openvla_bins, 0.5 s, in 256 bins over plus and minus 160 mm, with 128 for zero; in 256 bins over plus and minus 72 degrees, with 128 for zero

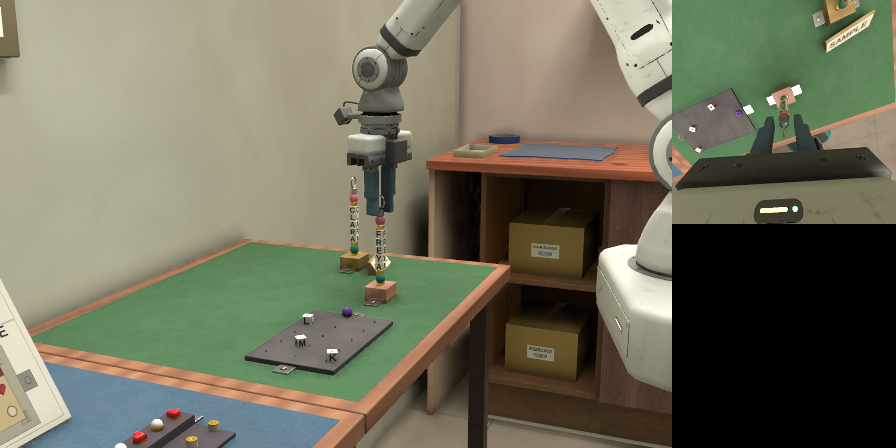R 72 -29 1359, 1 97 22, 68 -17 71, 26. Base. Camera 430, -2 -98 -22

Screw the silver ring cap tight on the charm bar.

128 128 128 128 128 128 1 128 128 128
